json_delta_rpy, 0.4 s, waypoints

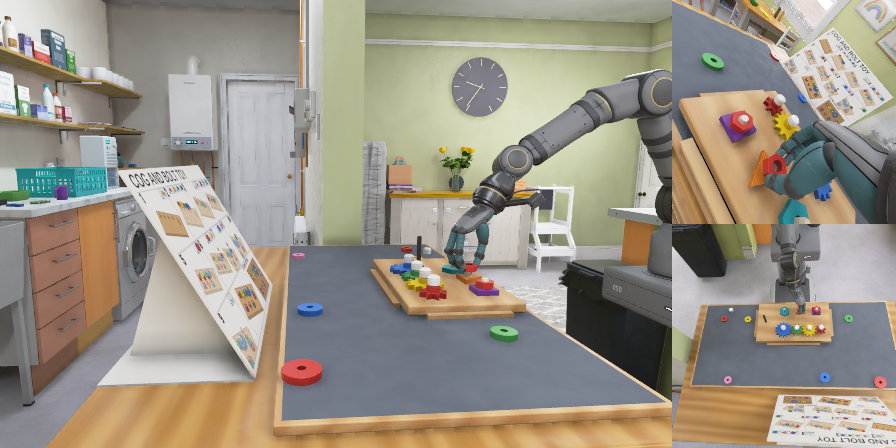R 577 67 67, -1 0 -100, 96 28 -1, 22, tips 12 21 104, 17 56 105, 3 55 105. Base. Camera 913 880 265, -10 -98 -14, -100 10 1

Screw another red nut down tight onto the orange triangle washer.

{"arm": {"position": {"x": -0.9, "y": -1.0, "z": -2.0}, "rotation": {"roll": -0.2, "pitch": -0.3, "yaw": -43.5}, "grip": 0.09, "thumb": {"thumb_x": 2.6, "thumb_y": 25.8, "thumb_z": -9.0}, "index": {"index_x": -0.4, "index_y": -18.1, "index_z": -6.2}, "middle": {"middle_x": 1.0, "middle_y": -7.1, "middle_z": -3.0}}, "base": {"forward": 0.2, "left": -0.1, "turn_left": 0.0}}
